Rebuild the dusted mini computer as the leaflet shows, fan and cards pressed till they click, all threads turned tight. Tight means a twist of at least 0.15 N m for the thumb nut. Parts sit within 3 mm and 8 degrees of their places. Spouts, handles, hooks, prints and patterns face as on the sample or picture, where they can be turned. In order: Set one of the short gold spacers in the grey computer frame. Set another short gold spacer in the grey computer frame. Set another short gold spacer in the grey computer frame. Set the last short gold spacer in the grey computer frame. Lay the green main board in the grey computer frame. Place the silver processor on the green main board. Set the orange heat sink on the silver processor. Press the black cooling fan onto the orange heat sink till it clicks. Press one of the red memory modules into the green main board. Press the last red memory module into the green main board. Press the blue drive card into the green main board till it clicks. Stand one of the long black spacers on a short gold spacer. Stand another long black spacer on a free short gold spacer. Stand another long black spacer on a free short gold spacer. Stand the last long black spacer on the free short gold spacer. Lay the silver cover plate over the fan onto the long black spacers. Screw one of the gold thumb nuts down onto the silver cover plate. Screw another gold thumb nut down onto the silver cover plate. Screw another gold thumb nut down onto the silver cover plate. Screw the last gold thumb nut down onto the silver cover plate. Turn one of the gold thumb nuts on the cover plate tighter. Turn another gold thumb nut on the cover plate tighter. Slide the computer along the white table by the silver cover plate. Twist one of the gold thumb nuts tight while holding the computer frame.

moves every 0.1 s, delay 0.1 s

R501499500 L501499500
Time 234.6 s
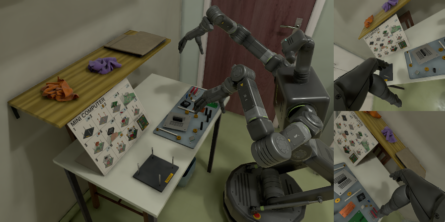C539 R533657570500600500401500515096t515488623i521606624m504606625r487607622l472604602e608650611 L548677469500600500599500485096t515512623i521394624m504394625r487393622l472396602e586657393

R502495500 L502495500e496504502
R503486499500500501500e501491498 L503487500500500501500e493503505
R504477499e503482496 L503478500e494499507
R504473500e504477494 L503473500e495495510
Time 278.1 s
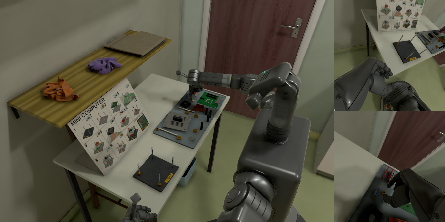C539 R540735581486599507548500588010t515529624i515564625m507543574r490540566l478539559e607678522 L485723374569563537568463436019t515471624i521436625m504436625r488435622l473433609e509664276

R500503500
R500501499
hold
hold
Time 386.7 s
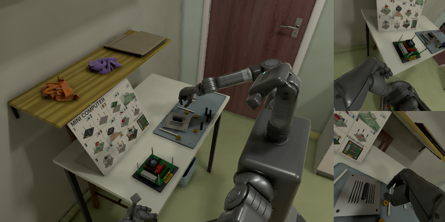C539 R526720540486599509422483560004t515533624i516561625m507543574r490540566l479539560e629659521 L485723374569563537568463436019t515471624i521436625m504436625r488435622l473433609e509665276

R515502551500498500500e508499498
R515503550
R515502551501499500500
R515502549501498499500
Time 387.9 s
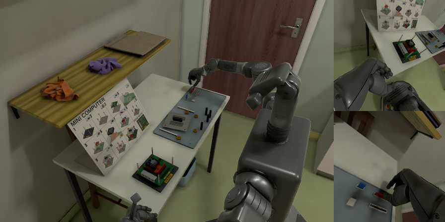C539 R543728598487599508418484556004t515533624i516561625m507543574r490540566l479539560e617664523 L485723374569563537568463436019t515471624i521436625m504436625r488435622l473433609e509665276

R502512505
R501508501500500500500
hold
R500500499
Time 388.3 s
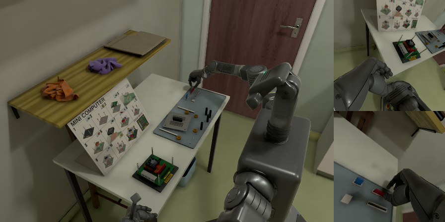C539 R543733600486599508418484555004t515533624i516561625m507543574r490540566l479539560e613668523 L485723374569563537568463436019t515471624i521436625m504436625r488435622l473433609e509665276

hold
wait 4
R499499498
hold
hold
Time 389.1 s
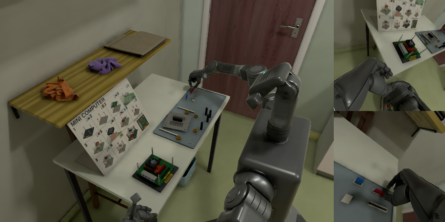C539 R543733600487599508418484555004t515533624i516561625m507543574r490540566l479539560e613668523 L485723374569563537568463436019t515471624i521436625m504436625r488435622l473433609e509665276

R501498500
R501499500
R500504501e495500500
R500510501501499499500
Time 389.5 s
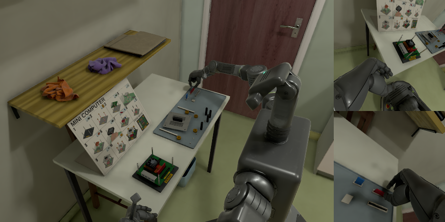C539 R543733600486599508418484555004t515533624i516561625m507543574r490540566l479539560e612668523 L485723374569563537568463436019t515471624i521436625m504436625r488435622l473433609e509665276

R500511500
R500510500
R500505500
hold
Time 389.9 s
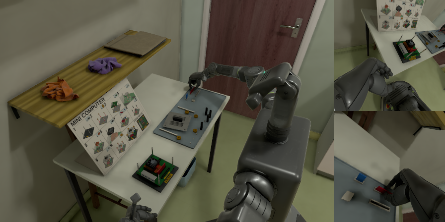C539 R543738600487599509417485554004t515533624i516561625m507543574r490540566l479539560e610670523 L485723374569563537568463436019t515471624i521436625m504436625r488435622l473433609e509665276

hold
R500499499t500503500i500497500
Rt500505500i500495500
Ri500495500
Rt500504500i501495500
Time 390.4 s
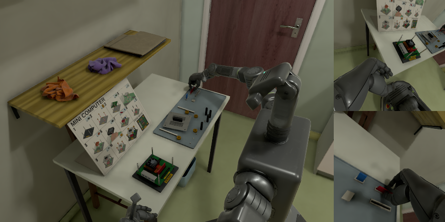C539 R543738600487599509417485554000t515536624i516558626m507543574r490540566l479539560e610670523 L485723374569563537568463436019t515471624i521436625m504436625r488435622l473433609e509665276

Rt500504500i501495500
Rt500504500i501495500
Rt500505498i501493497
Rt502515494i503483493m500500497r500500498l500500498
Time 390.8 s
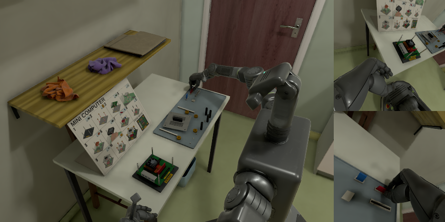C539 R543738600487599509417484554000t515539625i517554626m507543574r490540566l479539560e610670523 L485723374569563537568463436019t515471624i521436625m504436625r488435622l473433609e509665276

Rt503526487i504476487r500500497
Rt504530486i504477487m500500497l501500497
R500498499t503533485i503474486m500500497r500500497
R500491499t504530487i505471485m500500497r500500497l501501498
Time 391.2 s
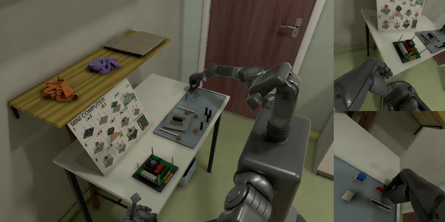C539 R543738600487599509417485554000t515540624i517552625m507543571r490540563l479539557e610670523 L485723374569563537568463436019t515471624i521436625m504436625r488435622l473433609e509665276

R500484500m500500497r500500497l500500498
R500482500
R500484499i506469484m500500497r500500497l500500498
R500490499
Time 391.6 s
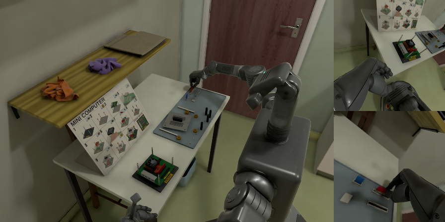C539 R543733600487599509417484554000t514541624i516553626m507543568r491540560l479540555e612668523 L485723374569563537568463436019t515471624i521436625m504436625r488435622l473433609e509665276

Rm500500497r500501497l500501498
hold
hold
R499492494m500501499r499501499l500501498
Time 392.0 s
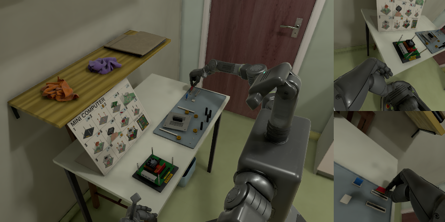C539 R543731600487599509417485554000t514541624i517553626m507543564r491541557l479541553e613667523 L485723374569563537568463436019t515471624i521436625m504436625r488435622l473433609e509665276

R497485487
R494483474500501500500
R491484461t506529486m500501499r500502499
R488485452500501500500e528482496
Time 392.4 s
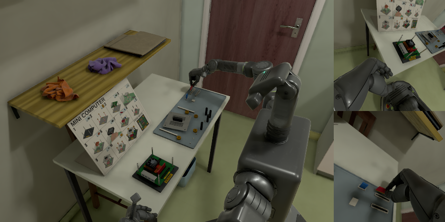C539 R541725590488599509418485555000t514541624i517553626m507545563r490542556l478542551e622661523 L485723374569563537568463436019t515471624i521436625m504436625r488435622l473433609e509665276

R486487448499502501500
R485489445499502501500
R486491446
R486492445500501500500
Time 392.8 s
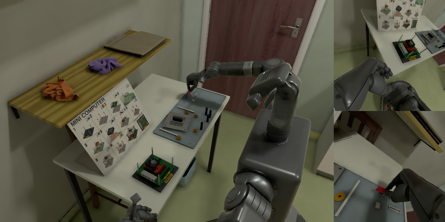C539 R535721570487599509419484557000t515541624i517553626m507545563r490543556l478542551e629657521 L485723374569563537568463436019t515471624i521436625m504436625r488435622l473433609e509665276

R485492445500502500500
R485493445
R485493445499501500500e495496502
R486494445499501500500e489494503
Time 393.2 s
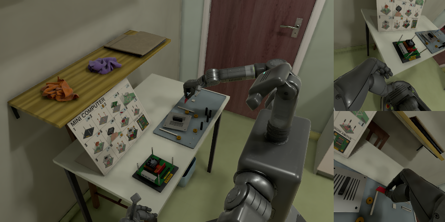C539 R529718544487599510421484558000t515541624i517553626m507545563r490543556l478542551e632657520 L485723374569563537568463436019t515471624i521436625m504436625r488435622l473433609e509665276

R486494446500502500500
R485495446500502500500
R485495446
R486494446499501500500
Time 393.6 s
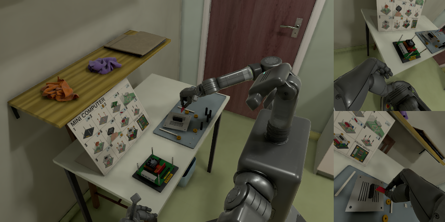C539 R523716523487599511422483560000t515541624i517553626m507545563r490543556l478542551e626656522 L485723374569563537568463436019t515471624i521436625m504436625r488435622l473433609e509665276

R486494446500502500500e461491504
R486494446e455489502
R486494447500501501500e450489498
R486495447499502500500e447491496
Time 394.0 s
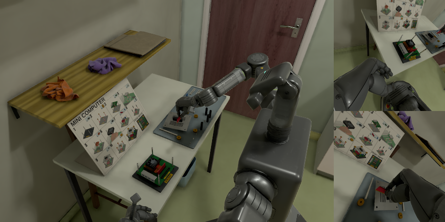C539 R517713500487598511423483562000t515541624i517553626m507545563r490543556l478542551e609652523 L485723374569563537568463436019t515471624i521436625m504436625r488435622l473433609e509664276

R486495447e442492490
R486495447500501500500t507529486i506470485e439491484
R487495448500501500500
R488496448500501500500
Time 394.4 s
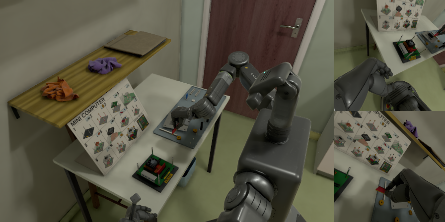C539 R511711477486598511425482563000t515541624i516553626m507545563r490543556l478542551e585648519 L485723374569563537568463436019t515471624i521436625m504436625r488435622l473433609e509664276

R487497449500502500500e443499470
R487498449e445498464
R487499451500501500500e451501462
R488502452500501501500e455503459
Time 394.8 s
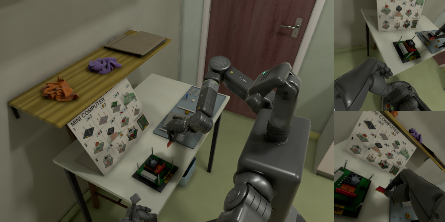C539 R505710455487598512426482565000t515541624i516552626m507545563r490543556l478542551e560648506 L485723374569562537568463436019t515471624i521436625m504436625r488435622l473433609e509665276

R489504453e460495456
R491508458500501500500e466497456
R492513466500501500500e474505464
R496521480
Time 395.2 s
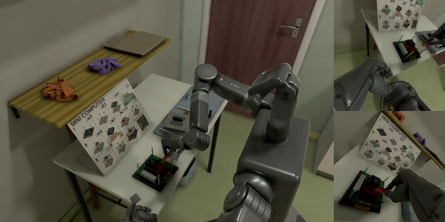C539 R500713435487598513427482566000t515541624i516552626m507545563r490543556l478542551e542647488 L485723374569562537568463436019t515471624i521436625m504436625r488435622l473433609e509665276

R498526492
R500528499
R501526500
R501518500
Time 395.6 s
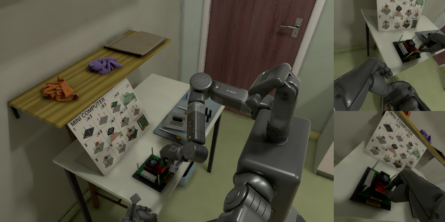C539 R499726431487598512428482566000t515541624i516552626m507545563r490543556l478542551e537656481 L485723374569562537568463436019t515471624i521436625m504436625r488435622l473433609e509665276

R501510501e498504496
R501504501
hold
hold
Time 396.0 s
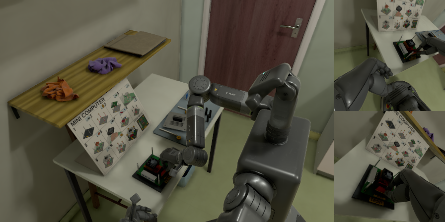C539 R499729431486598512427482566000t515541624i516552626m507545563r490543556l478542551e537657481 L485723374569562537568463436019t515471624i521436625m504436625r488435622l473433609e509665276

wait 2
R501499501
R502499502
hold
R501499501
hold
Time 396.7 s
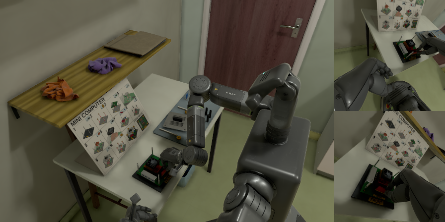C539 R499729432486598512427482566000t515541624i516552626m507545563r490543556l478542551e537657481 L485723374569562537568463436019t515471624i521436625m504436625r488435622l473433609e509665276

hold
R500501500500499499500t508529486
R500504500500498499500
R500505501500498499500
R500504501
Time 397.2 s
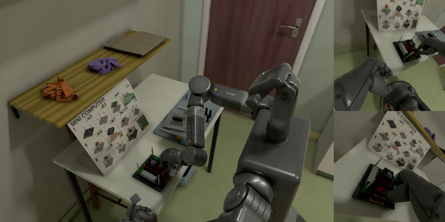C539 R499730431487598512426482565000t515541624i516552626m507545563r490543556l478542551e537658481 L485723374569562537568463436019t515471624i521436625m504436625r488435622l473433609e509665276

R501503500
R501502500
hold
hold
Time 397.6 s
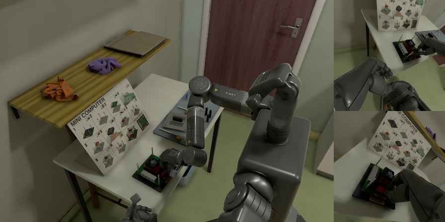C539 R499731431487598512426483565000t515541624i516553626m507545563r490543556l478542551e537658481 L485723374569563537568463436019t515471624i521436625m504436625r488435622l473433609e509665276

R502503500t508534482i507466481
R502506499t509535481i508465480
R503509499
R503511499
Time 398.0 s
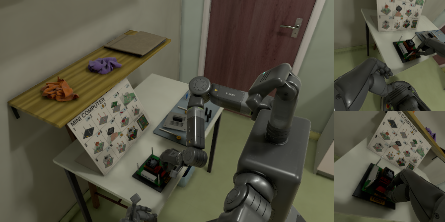C539 R499731431487598512426482565000t515542624i516553626m507545563r490543556l478542551e537659481 L485723374569563537568463436019t515471624i521436625m504436625r488435622l473433609e509665276

R503514499
R503515501
R503516499t505534482i508463479
R503518499
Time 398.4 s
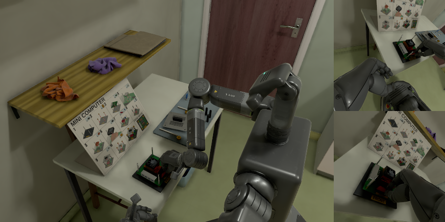C539 R499733431486598513426481565000t515542624i516553626m507545563r490543556l478542551e536660480 L485723374569563537568463436019t515471624i521436625m504436625r488435622l473433609e509665276

R503518500
hold
R502512502
R501507503e500500500
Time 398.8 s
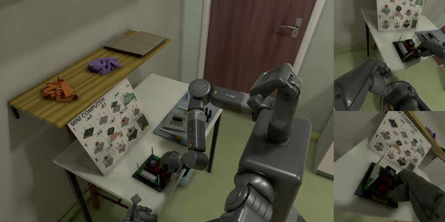C539 R499734430485598513426481565000t513546622i516556627m507545563r490543556l478542551e536661480 L486723373569563537568463436019t515471624i521436625m504436625r488435622l473433609e509665276

R500502503e500497500
R500498503e501497502
R500495503e501496502
R500493502e501495502
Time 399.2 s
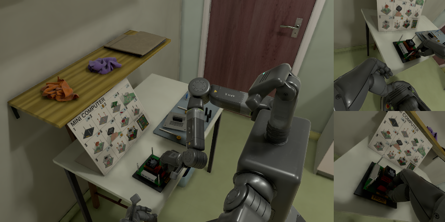C539 R499733431488599512426483565000t513545623i516555627m507545563r490543556l478542551e536660481 L485723374569562537568463436019t515471624i521436625m504436625r488435622l473433609e509665276

Re500496500
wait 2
R501498501
R501499501
R501501501
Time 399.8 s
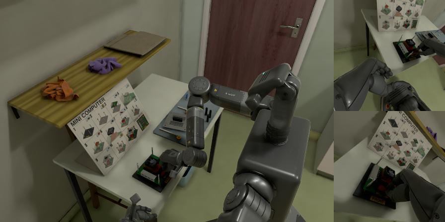C539 R499732431488599512426483565000t513545623i516555627m507545563r490543556l478542551e537659481 L485723374569562537568463436019t515471624i521436625m504436625r488435622l473433609e509665276

R501504501t504524488i506470486
Rt501509497i501489497
R501501501t500499500i500501500
Rt500499500i500501500
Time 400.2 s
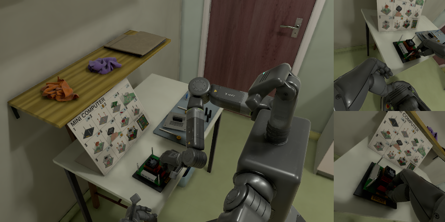C539 R499733431488599512426483565000t513543624i516556627m507545563r490543556l478542551e537659481 L485723374569562537568463436019t515471624i521436625m504436625r488435622l473433609e509665276

Rt500499500i500502500
Rt500498500i500502500
Rt500495499i499505499m500500502r500499501l500499501
Rt501493500i499503499m500501504r500499502
